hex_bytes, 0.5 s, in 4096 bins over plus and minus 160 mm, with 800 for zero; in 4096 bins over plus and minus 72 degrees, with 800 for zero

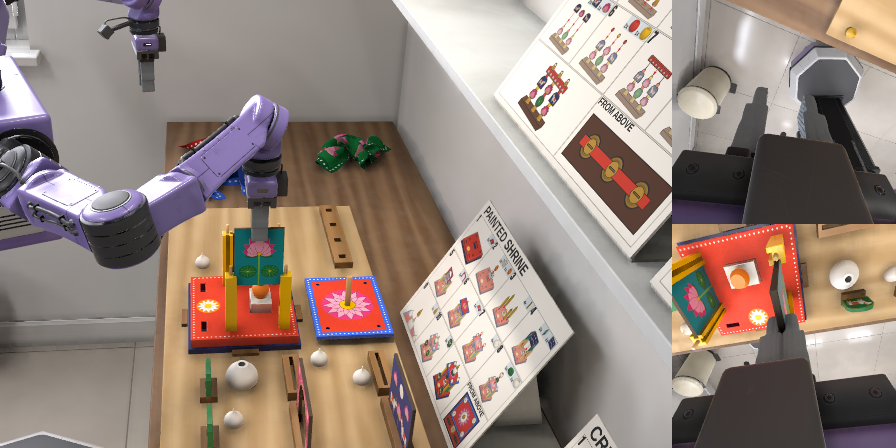R -90 762 1292, -1 100 0, 15 0 -99, 5. L -395 713 1861, 0 100 0, 33 0 -95, 32. Base. Camera 1012, 3 50 87, 100 -6 0

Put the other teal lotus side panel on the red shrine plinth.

7FC802B89800800800FFF800800800800800800A8E800800800
